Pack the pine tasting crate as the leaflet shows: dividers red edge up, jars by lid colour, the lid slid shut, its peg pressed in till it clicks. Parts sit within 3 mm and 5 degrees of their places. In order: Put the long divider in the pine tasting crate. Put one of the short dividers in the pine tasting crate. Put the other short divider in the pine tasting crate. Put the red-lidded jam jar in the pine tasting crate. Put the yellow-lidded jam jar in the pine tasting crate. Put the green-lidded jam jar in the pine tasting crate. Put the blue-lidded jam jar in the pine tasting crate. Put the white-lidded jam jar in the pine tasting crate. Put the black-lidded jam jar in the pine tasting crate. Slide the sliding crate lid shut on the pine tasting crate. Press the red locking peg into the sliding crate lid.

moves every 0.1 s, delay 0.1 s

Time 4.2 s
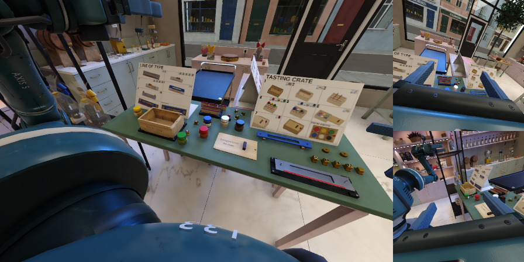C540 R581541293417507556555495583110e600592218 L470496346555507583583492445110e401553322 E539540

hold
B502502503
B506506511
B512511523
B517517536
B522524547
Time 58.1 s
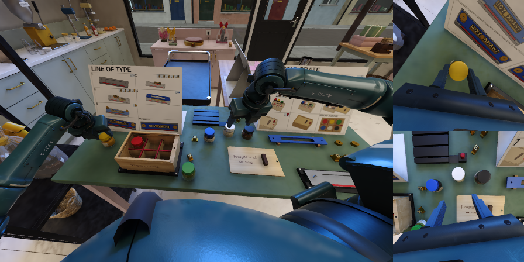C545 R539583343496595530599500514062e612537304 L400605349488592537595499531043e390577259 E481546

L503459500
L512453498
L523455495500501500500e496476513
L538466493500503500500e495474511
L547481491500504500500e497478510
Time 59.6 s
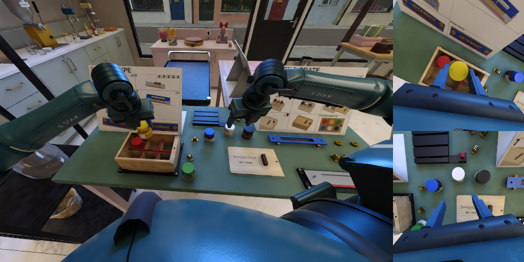C545 R539583343496595531599500515062e612537304 L452581339492592538598500520043e396553279 E481546

hold
hold
L502504499
L503510499501501501500
L504518499
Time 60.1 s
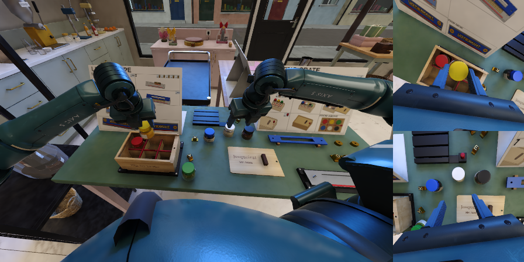C545 R539583343496595531599500515062e612537304 L453581338493592538598500519043e397553279 E481546

L503524499
L502528499
L500528500
L500528500
L500526500
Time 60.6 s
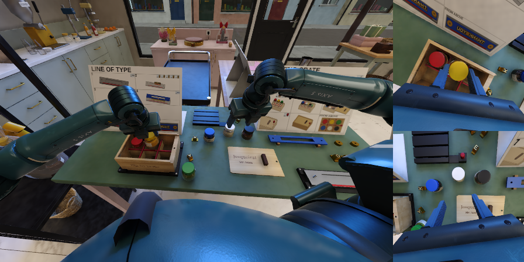C545 R539583343496595530599500514062e612537304 L455594338492592538598501519043e397559278 E481546

L500520499
L499512500
L500507500
L500504500
hold
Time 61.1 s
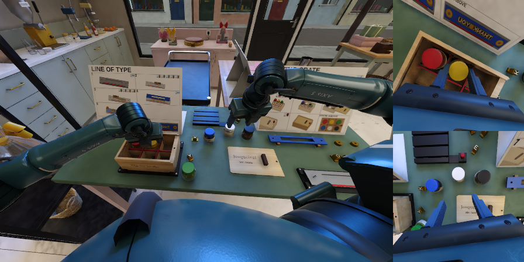C545 R539583343496595531599500514062e612537304 L454603338492592538598500519043e397564276 E481546

hold
R496502502500499500500 L500502500500500500510
R490504504500497500500 L500499499500500500505
R480508506501494500500 L500493500
R471511508501492501500 L500484500
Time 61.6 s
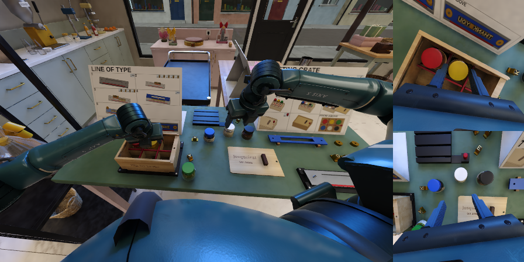C545 R536584344495595531598500517062e611538305 L454603338492592539598500519048e397564276 E481546

R464516511501490501500 L501472499500502500500
R461520513501489501500 L504463497499505500500
R465523513502490501500e476507520 L513470489499513500500
R474523512502493500500 L523484481498522500500
R486518508501496500500 L527496476498526501500
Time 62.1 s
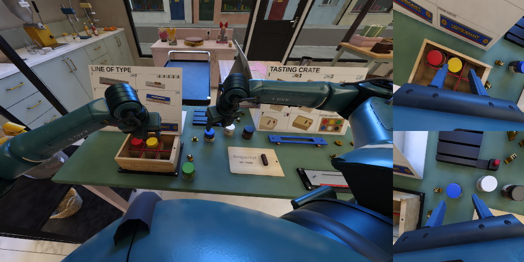C545 R518594350489594531594500534062e599541317 L458589335497592539600501506048e397558278 E481546

R494513505 L528501475498528501514
R499507503 L528504475498528501500
L528505475498528500500
L528505474498528500500
L527504474498528500500
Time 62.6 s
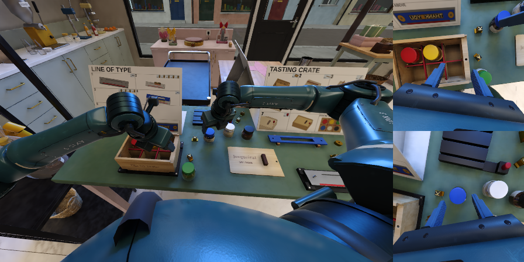C545 R515599352488594531593500536062e595544319 L473590322514593533590501457062e397558278 E481546

L527504474498528500500
L527506475498527500500
L527512478499525500500
L525517483499521500500
L517518491499513501500
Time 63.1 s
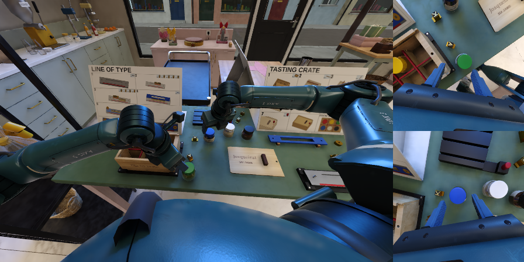C545 R516599352488594531593500536062e595544319 L487594309527594520559500420062e401560280 E481546

L509515498499505500500
L503509501500501500500
hold
hold
hold
L501505502
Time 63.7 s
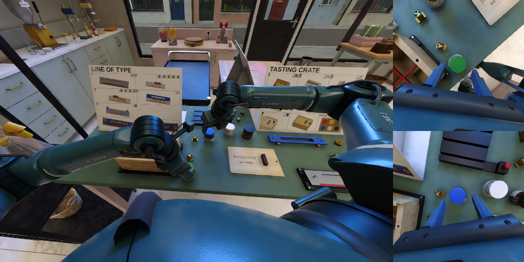C545 R516599352488594531593500536062e595544319 L490600308528595517553500415062e404563281 E481546

L502511504
L503515504
L503513504
L502508502
hold
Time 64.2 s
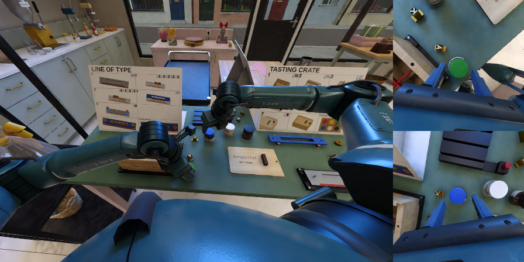C545 R516599352488594531593500536062e596544319 L491605309528595517553500415062e405565280 E481546

hold
L500500500500500499460
L500500500500500499460
L500501500500500500460
L501501500500500500460
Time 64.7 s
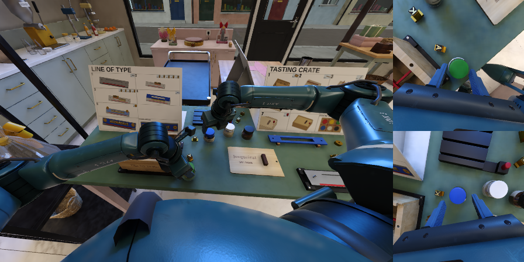C545 R516599352488594531593500536062e596544319 L491605309529594517553500415048e405566280 E481546

L500500500500500500460
L500500500500500500490
L500500500500500500490
L500500500500500500490
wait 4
L500495500
L500488500
L501476500
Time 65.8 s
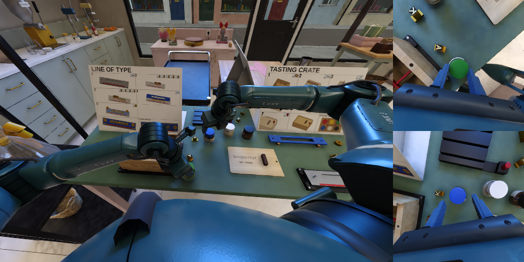C545 R516599352488594531593500536062e596544319 L491605309528594517553500415043e405566280 E481546

L500466501
L496458506500499500500
L490456511500498500500
L482464521500496500500
L474475531500494500500
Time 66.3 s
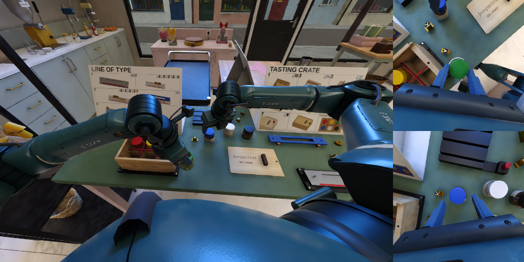C545 R516599352488594531593500536062e595544319 L490587312528594518554500416043e405557284 E481546

L468488537499494500500
L467497538500494500500
L469501535500494501500
L474500530500494501500
L481500522500496500500
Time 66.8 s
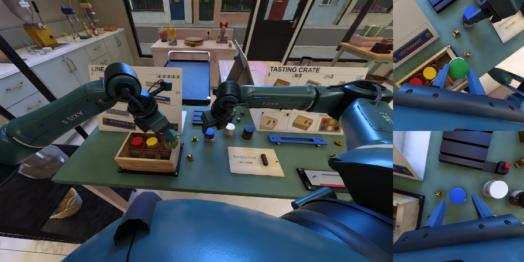C545 R516599352488594531593500536062e596544319 L475581329526595520562499422043e400552281 E481546

L488500513501498500500
L494500506501499500500
hold
hold
hold
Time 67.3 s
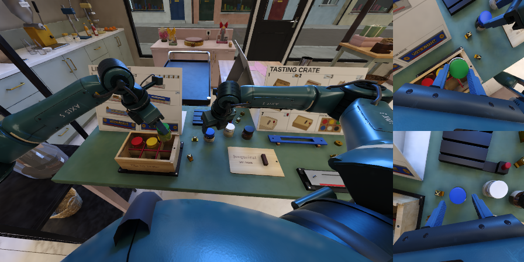C545 R516599352488594531593500536062e596544319 L469581336525595521566500424043e398551281 E481546

hold
hold
L501499499
hold
L501500500
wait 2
L500505500
L500513499
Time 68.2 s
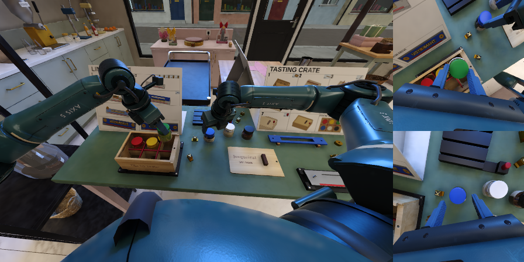C545 R516599352488594531593500536062e596544319 L469582336525595521566500424043e398551281 E481546

L500524499
L500530500
L500534500
L499533500
L499527499
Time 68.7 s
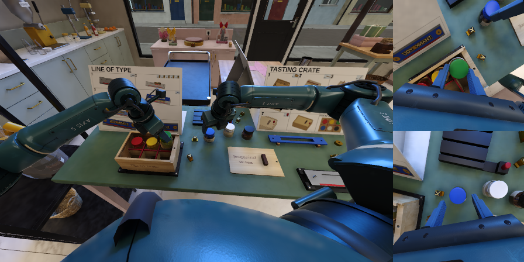C545 R516599352488594531593500536062e596544319 L469594336525595521566500424043e398557279 E481546

L500518500
L501510500
L500506500
L500503500
hold
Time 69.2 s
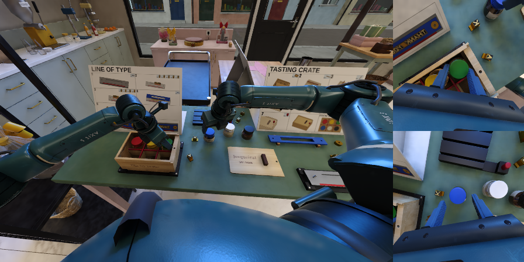C545 R516599352488594531593500536062e595544319 L469603336525594521566500424043e398562277 E481546

R500501500
hold
hold
R500503501 L500501499500500500500
R499507502 L500500499
R498511503
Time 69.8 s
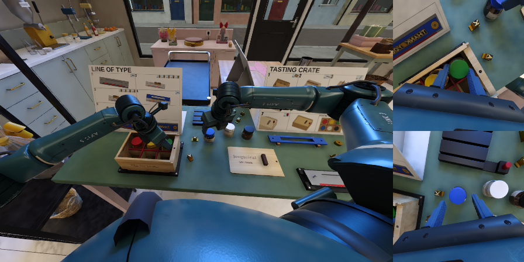C545 R516600352488594531593500536062e595544319 L469603336525594522566500425043e398562277 E481546

R498513503 L501500499499500500510
R498511503 L501500500500500500505
R499508503500500500460 L501499500
R499505502500500500460 L500494500
R500502501500500500460 L500487500
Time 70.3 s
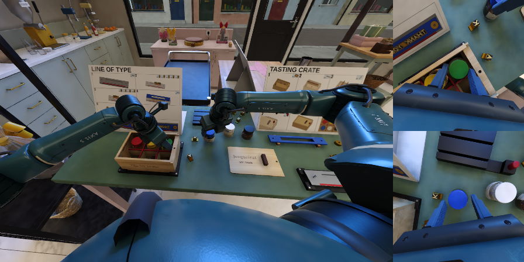C545 R515605354488594531593500536054e594546320 L469603336525594522566500425048e398562277 E481546

R500500500500500500460 L498474500500499500500
R500500500500501500490 L497467499
R500500500500501500490 L497476499499499500500
R500500500500500500490 L499491499499499500500
hold
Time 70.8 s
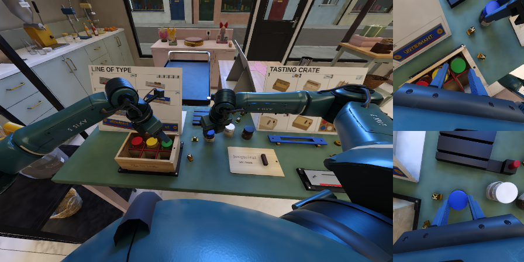C545 R515605354488594531593500536043e594546320 L468591335525594522567499425048e397556279 E481546

hold
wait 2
R500494500 L483492492500491500500
R500486500 L466486483501481500500
R499471500 L455487477501475500500
R498460499500499500500 L453493474499474500514
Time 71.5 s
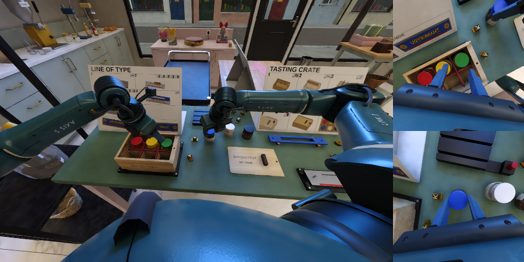C545 R515603354488594531593500536043e594545320 L462588332522594525576500435048e392555274 E481546

R491453497500494500500 L454497474499474500500
R483453494500488500500e491480507 L453498474499473500500
R472466490500481500500e485485510 L453498473499473500500
R465482488500476500500e481494512 L453497473499473501500
R461494486500473501500e477499513 L453497473499473501500
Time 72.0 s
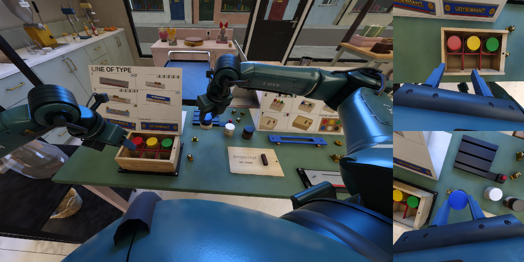C545 R508582352483594529586500550043e591537323 L438586319508595532597499477062e377553256 E481546

R461498486501472501500e477500511 L453497473499474500500
R461500485501472501500e475500511 L453498472499474500500
R461500485500473500500 L454498472499474500500
R462500485500473500500 L458497475499476500500
R462500485500473501500 L463497478500479500500
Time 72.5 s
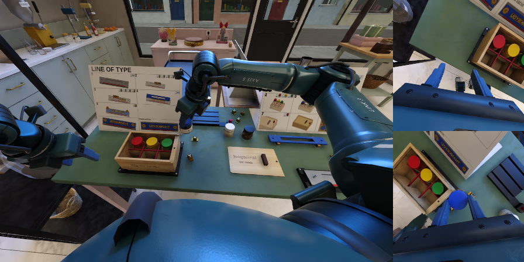C545 R488580344471594517552500586043e578537329 L413584304493595531597499525062e368549233 E481546

R462500485500473501500 L473498484500485501500
R462500485500473501500 L483499490500491501500
R463500485500473500500 L492500495499496500500
R463500484500472500500
R463499484501473501500
